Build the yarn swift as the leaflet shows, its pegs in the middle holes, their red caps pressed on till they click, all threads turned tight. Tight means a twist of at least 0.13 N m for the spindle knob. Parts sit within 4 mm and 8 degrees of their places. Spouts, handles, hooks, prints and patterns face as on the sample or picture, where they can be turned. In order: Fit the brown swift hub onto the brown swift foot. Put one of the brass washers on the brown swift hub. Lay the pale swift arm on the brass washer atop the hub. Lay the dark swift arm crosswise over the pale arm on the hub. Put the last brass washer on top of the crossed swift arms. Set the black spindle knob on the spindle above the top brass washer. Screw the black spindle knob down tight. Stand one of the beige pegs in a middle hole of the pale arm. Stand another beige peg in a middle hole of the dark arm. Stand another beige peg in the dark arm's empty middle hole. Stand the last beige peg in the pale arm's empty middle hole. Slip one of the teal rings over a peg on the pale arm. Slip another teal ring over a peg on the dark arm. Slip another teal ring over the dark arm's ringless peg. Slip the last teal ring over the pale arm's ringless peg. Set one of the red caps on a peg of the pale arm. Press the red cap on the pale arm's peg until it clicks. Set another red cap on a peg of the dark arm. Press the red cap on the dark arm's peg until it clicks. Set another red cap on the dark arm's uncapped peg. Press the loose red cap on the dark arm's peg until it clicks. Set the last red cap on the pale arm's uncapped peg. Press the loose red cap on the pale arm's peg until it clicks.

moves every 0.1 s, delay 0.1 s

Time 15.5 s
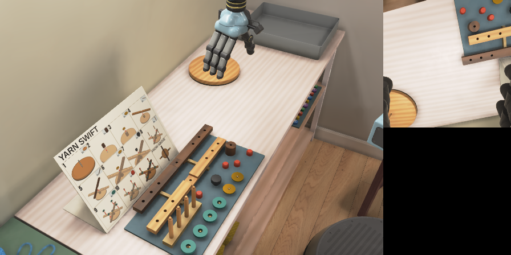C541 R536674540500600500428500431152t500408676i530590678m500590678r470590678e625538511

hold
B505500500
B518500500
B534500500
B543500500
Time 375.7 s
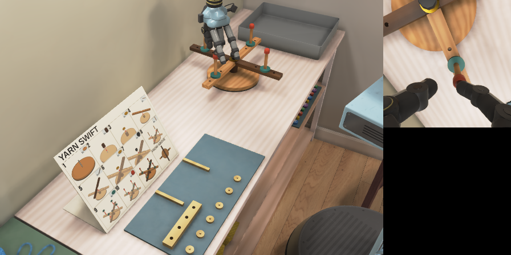C541 R523700603502600502548501412027t500474676i530622659m500524678r470622659e615569574

R501510495i500501499
R502512496501500499500m500504502
hold
R501508500501500500500m500508505
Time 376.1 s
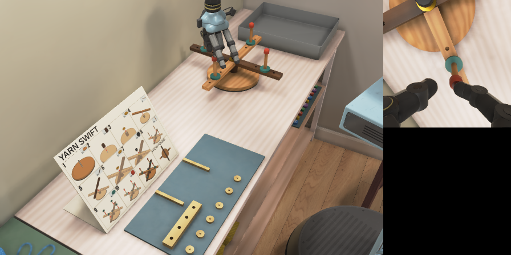C541 R522702601504600505548502413022t500474676i530624657m500519675r470624657e613569573

R501508500m500510506
Rm500512507
Rm500513507
Rm500514507
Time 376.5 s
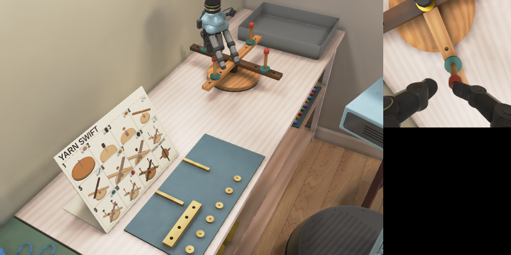C541 R522702600504600506548503413021t500474676i530624657m500518675r470624657e612569572

Rm500515506
Rm500515506
Rm500515506
Rm500515506
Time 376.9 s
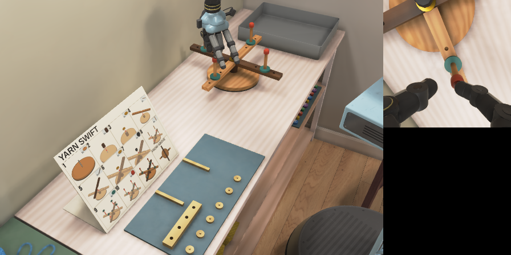C541 R522702600504600505548503413025t500474676i530624657m500522677r470624657e612569572

R501507502m500514505
R500505505500500501500
R499502507
R498499507499500501500
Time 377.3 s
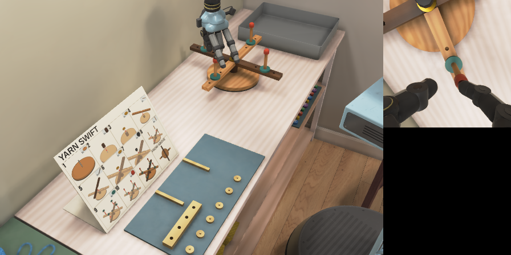C541 R522701601504600505548502413031t500474676i530624657m500528680r470624657e613569573

R499498507498500502500m500504502
R502497507498500503500m500501500
R504493506498500503500m500497499
R502489504498500503500m500495498
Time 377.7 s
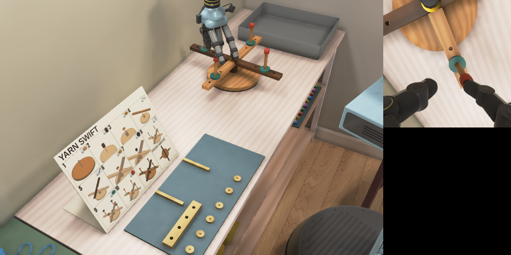C541 R522700604502600502548500412038t500474676i530624657m500535682r470624657e615570575

R501486502m500494498
R501485501500500500500m500493498
R500488499i500501500m500494498
hold
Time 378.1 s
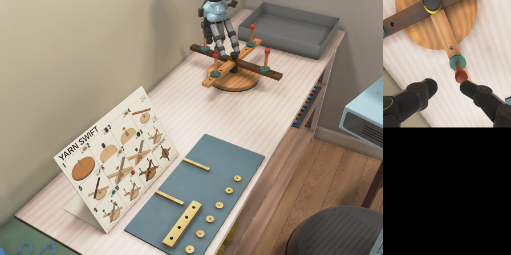C541 R523694605500600500548500412031t500474676i530624657m500528680r470624657e618568575

hold
hold
hold
hold
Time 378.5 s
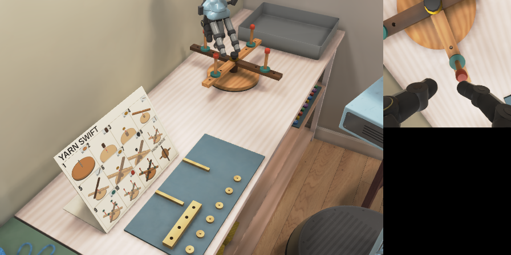C541 R522693605500600500548500413028t500474676i530625657m500525678r470624657e618567575

hold
Rr500500499
hold
Rr500501499
